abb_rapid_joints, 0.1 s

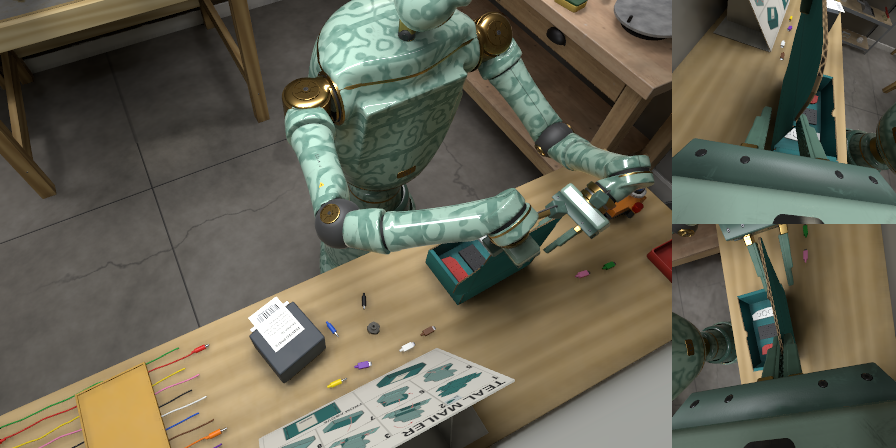R joints 97 20 -65 77 138 -115 7, 538 -31 222, -7 43 -90, 100 2 -7, 2. L joints 56 19 -21 90 124 -121 -2, 536 85 147, -2 -78 -63, -100 -1 4, 35. Torso joints 301. Base. Camera 791 -535 1027, -48 24 -84, 47 88 -2
T_ROB_R: MoveAbsJ [96.7,20.0,-65.4,77.0,138.0,-114.5,7.0], vmax, fine, tool0;
T_ROB_R: g_MoveTo 2.3;
T_ROB_L: MoveAbsJ [56.3,18.9,-20.6,90.1,123.7,-121.3,-2.0], vmax, fine, tool0;
T_ROB_L: g_MoveTo 35.1;
Set_torso [301.0];
Set_base [0.0,0.0,0.0];

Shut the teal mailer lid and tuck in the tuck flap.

T_ROB_R: MoveAbsJ [95.9,20.0,-65.5,77.0,137.4,-114.3,6.5], vmax, fine, tool0;
T_ROB_R: g_MoveTo 0.0;
T_ROB_L: MoveAbsJ [56.2,19.3,-20.9,90.9,123.6,-121.0,-1.0], vmax, fine, tool0;
T_ROB_L: g_MoveTo 6.1;
Set_base [0.0,0.1,0.0];
